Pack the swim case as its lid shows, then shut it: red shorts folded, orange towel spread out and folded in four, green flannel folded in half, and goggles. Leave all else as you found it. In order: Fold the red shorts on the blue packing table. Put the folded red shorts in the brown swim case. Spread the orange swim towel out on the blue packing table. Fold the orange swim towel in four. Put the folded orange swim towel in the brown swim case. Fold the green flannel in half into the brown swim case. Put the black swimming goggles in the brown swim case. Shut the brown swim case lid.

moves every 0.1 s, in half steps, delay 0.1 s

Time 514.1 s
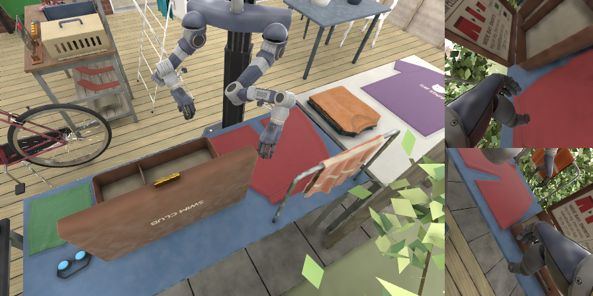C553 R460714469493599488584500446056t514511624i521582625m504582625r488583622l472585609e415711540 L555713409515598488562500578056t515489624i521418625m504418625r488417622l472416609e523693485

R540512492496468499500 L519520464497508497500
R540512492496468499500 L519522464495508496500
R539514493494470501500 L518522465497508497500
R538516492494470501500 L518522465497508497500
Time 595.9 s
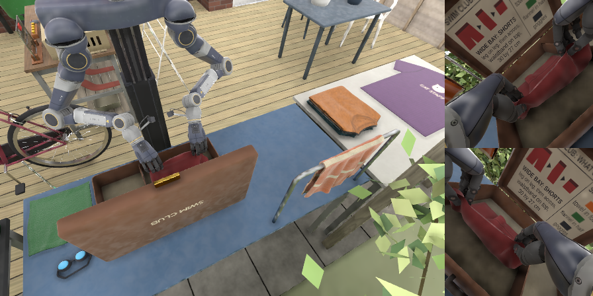C553 R433724394517598487565478427000t520551619i525563627m505555625r488556619l472552609e328686431 L472724414501597478478522595004t517467623i522449626m503449625r487453621l472441609e502680521

R496508505503500503500 L498508506503500503500
R495508506504500501500 L497510507503500503500
R495510506 L497510507
R496510505503500503500 L496508505504500501500
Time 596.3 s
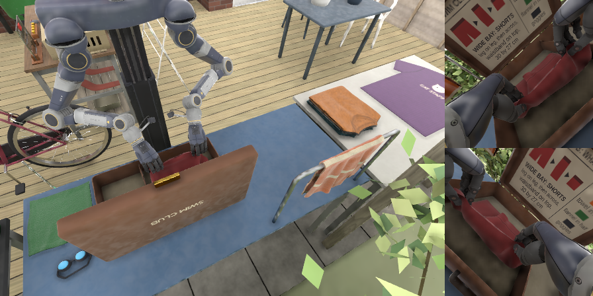C553 R432726395516598489566481427000t520551619i525563627m505555625r488556619l472552609e328685431 L472726416500598480478519596004t517467624i522449626m503449625r487453621l472441609e502680522

R496508505 L496508505
R496508505503502503500 L498508506503500503500
R496508505 L498508506503500503500
R498508506503500500500 L498508506
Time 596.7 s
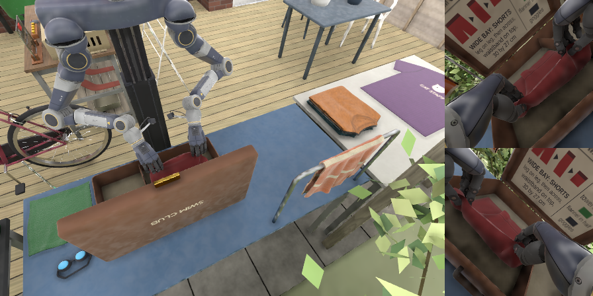C553 R431728396514599491565484426000t520551619i525563627m505555625r488556619l472552609e328686431 L471728416499598483478517596004t517467624i522449626m503449625r487453621l472441609e502680521

R496508505504500501500 L498510506504500501500
R496510505503500503500 L498510506
R496510505503500503500e503504505 L496508505503500503500
R496508505 L498508506503500503500
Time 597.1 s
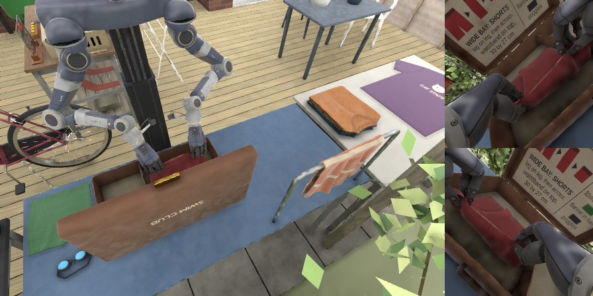C553 R431731397513599494566487426000t520551619i525563627m505555625r488556619l472552609e328686431 L471731417498599485477514596004t517467624i522449626m503449625r487453621l472441609e503680521

R497508503503500503500 L499508504
R499510504503500503500 L499510504504500501500
R498510506 L499510504
R496508505504500501500 L496510505503500503500
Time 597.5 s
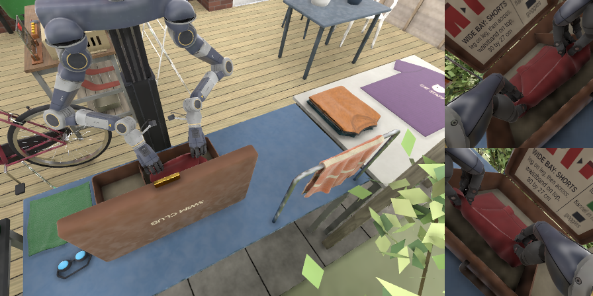C553 R431733398512599496566489426000t520551619i525563627m505555625r488556619l472552609e329686432 L471733418497599488477511597004t517467624i522449626m503449625r487453621l472441609e503680520

R496508502 L496508505503500503500
R497510503503500503500 L497508503
R497510503503500503500 L499510504504500501500
R497510503 L499510504
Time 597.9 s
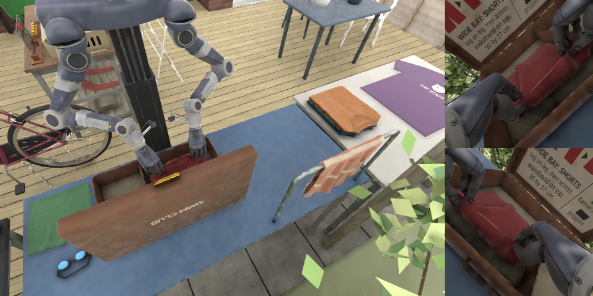C553 R430735398511599499566492425000t520551619i525563627m505555625r488556619l472552609e329686431 L470735418495599490477509597004t517467624i522449626m503449625r487453621l472441609e503680520

R497510503502500501500 L497510503503500503500
R497510503503500503500 L497510503503500503500
R499510502504500501500 L500510503
R499508502 L500506503503500500500
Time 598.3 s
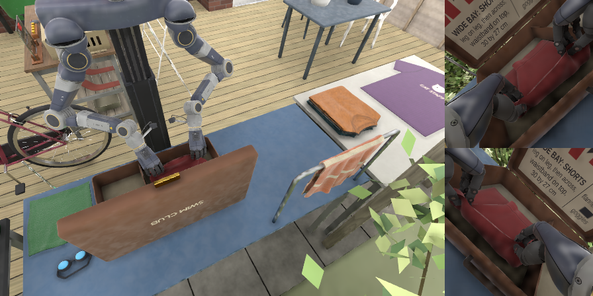C553 R430738399510600501566494425000t520551619i525563627m505555625r488556619l472552609e330686431 L470738419494599492477506597004t517468624i522449626m503449625r487453621l472441609e503681519

R499502502502500501500
L499500502
R499500502
Lt504460480
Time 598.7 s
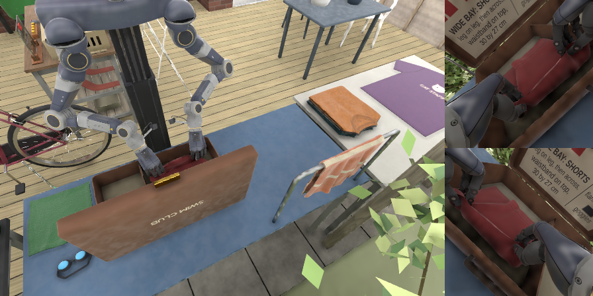C553 R430738399509600502566495425000t520551619i525563627m505555625r488556619l472552609e330686431 L470739419494600493477505597004t517468624i522449626m503449625r487453621l472441609e503681519

R497504500t500519489i495475490m499492496r500502501l500503500 L499502502502500501500t503465484i497522489m502508495r500496501l500498501
R497508500502502501500t497498500i496491496m499504499r500510502l499510501 L500504500503500503500t500484495i499502498m501494499r499486502l500493501
R497508500503502503500t495475505i497507498m499514500r500515502l499518501 L500506500503500503500t499508500i499484500m501484500r499476501l501490501
R498506499t496468505i498512498m500519500r500512501l500519500 L500506500503500503500t498516501i499479500m500482500r500480500l500485500
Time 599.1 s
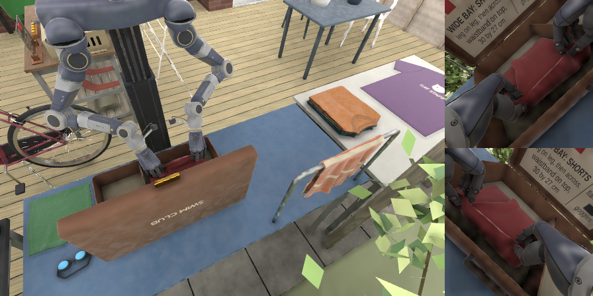C553 R430740399508600503566497425001t518545620i522563626m504560624r488564621l471562610e330687431 L470740419493600495477503597008t516466623i521443626m504441625r486440623l472434610e503681518

R498504499502500501500t496467504i499515500m500518501r500511500 L500502500503500503500t499519501i499479499m500482500r501489499l501489500
R500500500502500501500t498476500i499508500m500509500r500507500l501509499 Lt499512501i500487499r501492499l500492499
R501500498502500501500t498485499m500502500 L500500500502500501500t500503500i500496499m500495500
R501500498i500499500 L500500497t500499500
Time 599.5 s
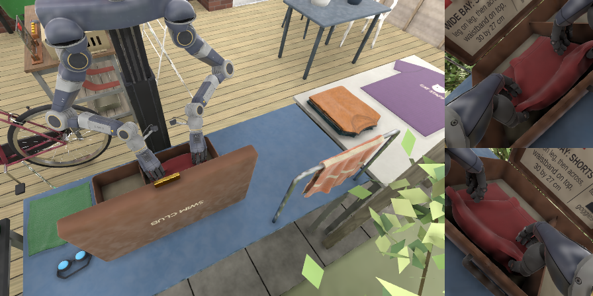C553 R430740398507600505566499425051t515510624i521576625m504576625r488575621l472577609e331687431 L470740419491600497477501597045t515484625i521424625m504424625r487426622l473423609e504681517

R503498497502500501500t500504500 L501498496503500500500
R504498495t500509501 L501498496
R503500497503500500500t501510501 L503498497502500501500
R503498497 L504498495
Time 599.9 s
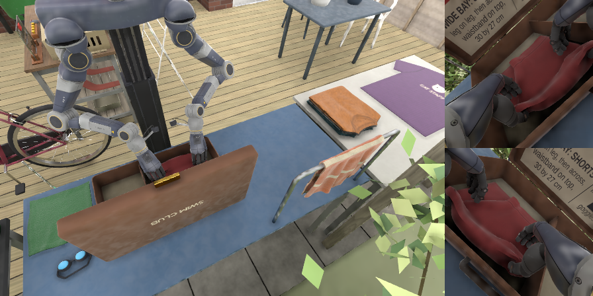C553 R431740397507600506566500425045t515515624i521575625m504575625r488576621l472578609e332688430 L470740418491600498477499597043t515482624i521424625m504424625r487424622l473422609e504681515

R502498494t500505500 L502500494
R502500494502500501500t500504500 L501500496502500501500
R503492497500500500500 L503492497500500500500
R501480498 L503480497
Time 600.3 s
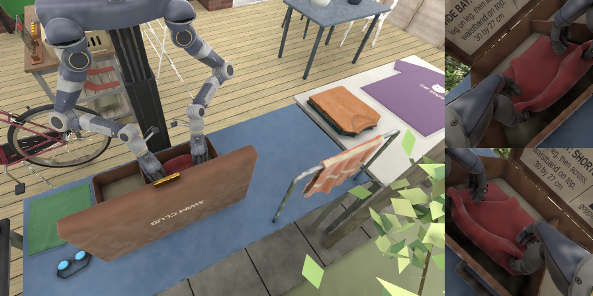C553 R432740396506600507566501425041t515519624i521575625m504575625r488576621l472578609e334688430 L471740416490599499477499597043t515482624i521424625m504424625r487424622l473422609e504681514

R498468499496500499500 L501466498497500497500
R498456499494500498500t500501500 L500456500495500496500
R500450497494500498500t500499500 L501452498494500498500
R503450497494500498500e503504503 L500450497494500498500
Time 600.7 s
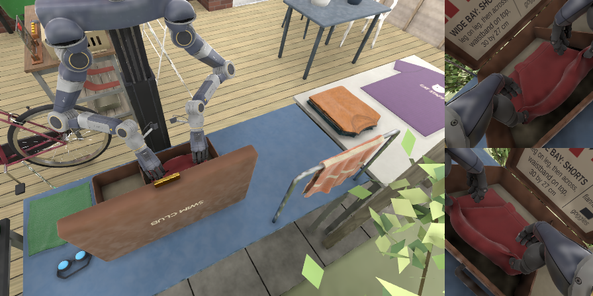C553 R432731395508600503566497425040t515520624i521575625m504575625r488576621l472578609e333688429 L472731416492600496477502597043t515482624i521424625m504424625r487424622l473422609e505680514

R503448497494500495500e505504504 L501446496493500497500
R503442497494500495500t500499500 L503442497493500497500
R500438497494500498500 L503438497495500496500
R501434498494500498500 L501434496494500495500
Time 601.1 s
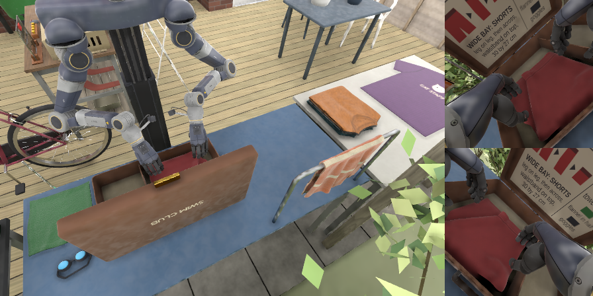C553 R432718394511599499566492425042t515519624i521575625m504575625r488576621l472578609e334688429 L473718414494599491477508597043t515482624i521424625m504424625r487424622l473422609e507679514

R501450498494500498500 L500452497
R500478500 L500480500
hold
L499498502
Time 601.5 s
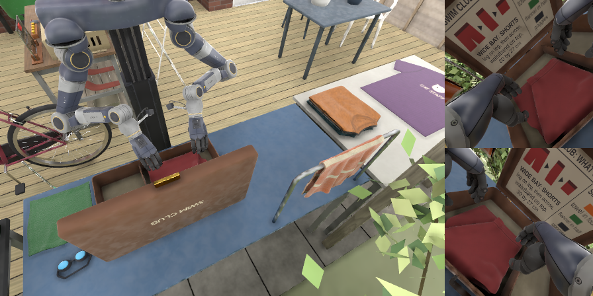C553 R433712393511599496565490425042t515518624i521575625m504575625r488576621l472578609e336689429 L473711414496599489477510597043t515482624i521424625m504424625r487424622l473422609e507679512

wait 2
R499500502
B500504500
B501511500
B501519500
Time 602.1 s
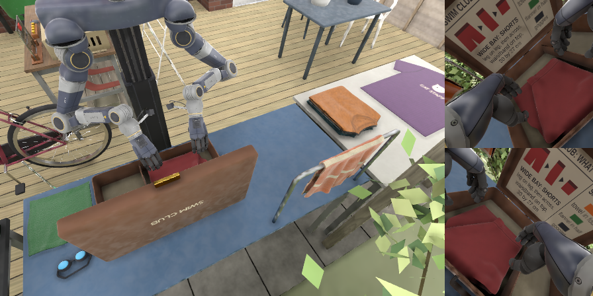C553 R434712394512599497565490425042t515518624i521575625m504575625r488576621l472578609e338689430 L474711414496599489477510597043t515482624i521424625m504424625r487424622l473422609e509679513

L506500505499500502500 B501526500
L506500505 B502533500
B503539500
B503545500
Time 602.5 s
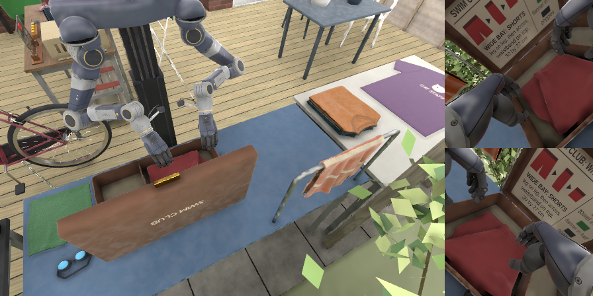C553 R448712400512599496565490425042t515518624i521575625m504575625r488576621l472578609e351689435 L488711420496599489477510597043t515482624i521424625m504424625r487424622l473422609e522679519

B503550500
B503554500
L502500504 B503558500
B504561500
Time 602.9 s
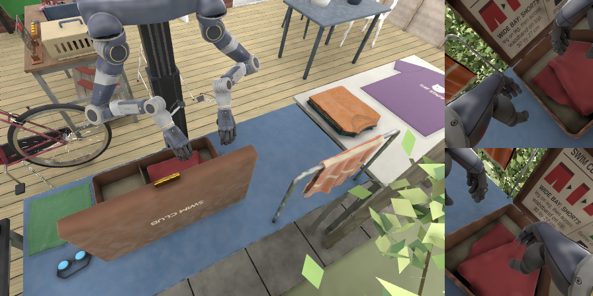C553 R470712409512599496565490425042t515518624i521575625m504575625r488576621l472578609e373689445 L510711429496599489477510597043t515482624i521424625m504424625r487424622l473422609e544679528

B504564500
B504566500
B504567500
B504566500
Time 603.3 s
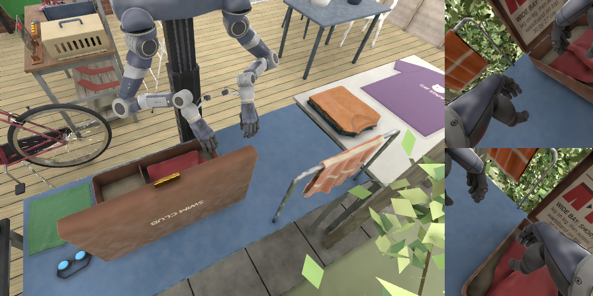C553 R497712420511599496565490425042t515518624i521575625m504575625r488576621l472578609e400689456 L537712441495599489477510597043t515482624i521424625m504424625r487424622l473422609e571679540

B504565500
B504564500
B503561500
B503558500
